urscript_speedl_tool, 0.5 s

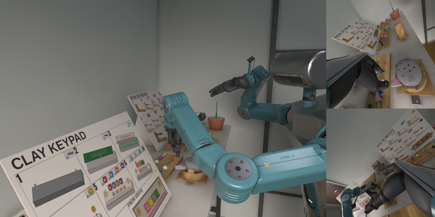R 256 96 1010, -55 12 -83, -75 39 54, 96, tips 15 -12 123, 21 106 124, 4 106 125. L 47 311 839, 8 100 3, 20 1 -98, 16, tips 15 -25 124, 15 -69 125, 6 -43 74. Camera 408, 0 18 98, 100 0 0

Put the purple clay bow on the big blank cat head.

speedl(in_tool([0.000, 0.000, 0.000, 0.00, 0.00, 0.00]), a=5) # right
rq_move(0) # right
set_thumb([0.000, 0.000, 0.000]) # right
set_index([0.000, 0.000, 0.000]) # right
set_middle([0.000, 0.000, 0.000]) # right
speedl(in_tool([0.000, 0.000, 0.000, 0.00, 0.00, 0.00]), a=5) # left
rq_move(119) # left
set_thumb([0.000, 0.056, 0.003]) # left
set_index([-0.001, -0.057, 0.001]) # left
set_middle([0.000, 0.000, 0.000]) # left
